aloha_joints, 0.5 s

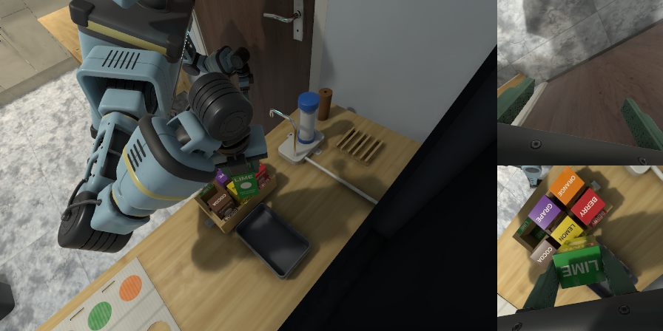R joints 16 83 45 116 -73 115 -68, 343 -466 988, -3 16 -99, 99 13 -1, 50. L joints 23 28 -17 128 24 -108 32, 319 252 631, 0 0 -100, 0 100 0, 110. Torso joints 336. Base. Camera 412 -752 1399, -11 58 -81, 99 -3 -15
[0.397, 0.483, -0.305, 2.239, 0.423, -1.893, 0.551, 1.00, 0.272, 1.457, 0.779, 2.028, -1.268, 2.011, -1.194, 0.45, 0.336, 0.000, 0.000, 0.000]

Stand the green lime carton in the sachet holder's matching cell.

[0.392, 0.483, -0.307, 2.231, 0.420, -1.883, 0.549, 1.00, -0.309, 1.437, 1.356, 2.121, -1.199, 2.006, -1.341, 0.43, 0.339, 0.000, 0.000, 0.000]
